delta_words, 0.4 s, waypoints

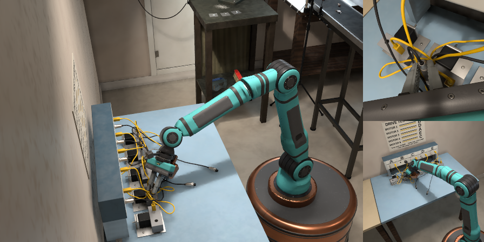R -169 1208 1188, -37 73 -58, -84 1 54, 16. Base. Camera 1283, -2 59 81, 100 4 0

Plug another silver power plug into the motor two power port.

R left 2 down 1 near 1 tipaway 1 tipright 1 close 16 B500500500
